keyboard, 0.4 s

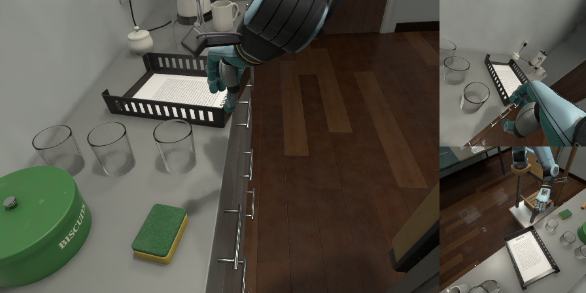R -25 310 496, -15 98 12, -37 -17 91, 41, tips 15 19 124, 21 75 125, 4 76 125, -12 74 122, -27 77 109. Camera 1299, -7 66 75, 100 10 0

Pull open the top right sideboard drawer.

> d50 f42 w65 i3 q11 j3 x9 thumb 0 5 0 index 0 -2 0 middle 0 -2 0 ring 0 -3 0 little 0 -4 0
